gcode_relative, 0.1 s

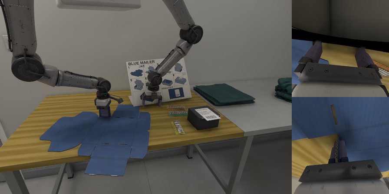R -77 -10 24, 0 -1 -100, 80 -59 1, 2. L -48 287 20, -9 -8 -99, 35 93 -10, 94. Base. Camera 739 -236 480, -78 48 -40, 52 85 -1

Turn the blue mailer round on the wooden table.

T1 G91 G1 X0.0 Y-0.8 Z0.0 A0.5 B-0.2 C0.2 S0.0
T2 G91 G1 X0.7 Y0.6 Z0.0 A-0.4 B-0.1 C0.2 S94.0
